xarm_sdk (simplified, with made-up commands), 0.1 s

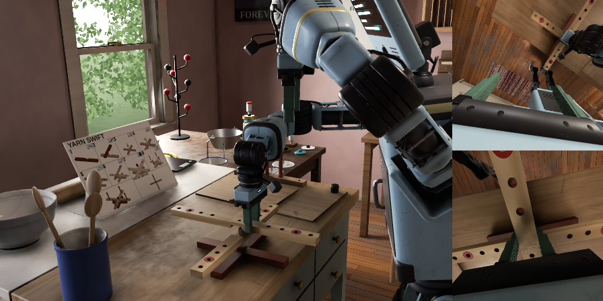R 433 85 102, -2 0 -100, 27 96 0, 35. L 307 272 464, 0 0 -100, 0 -100 0, 110. Base. Camera 212 1215 645, 24 -93 -27, -97 -24 -3
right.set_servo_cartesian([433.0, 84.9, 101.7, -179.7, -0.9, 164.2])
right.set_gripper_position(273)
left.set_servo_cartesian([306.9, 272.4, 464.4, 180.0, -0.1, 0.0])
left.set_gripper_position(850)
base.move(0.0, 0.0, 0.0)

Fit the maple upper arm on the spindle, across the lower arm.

right.set_servo_cartesian([431.5, 85.5, 97.7, -179.7, -0.2, 164.7])
right.set_gripper_position(2)
left.set_servo_cartesian([306.8, 272.3, 464.4, 180.0, -0.1, 0.0])
base.move(-0.2, -0.1, 0.0)
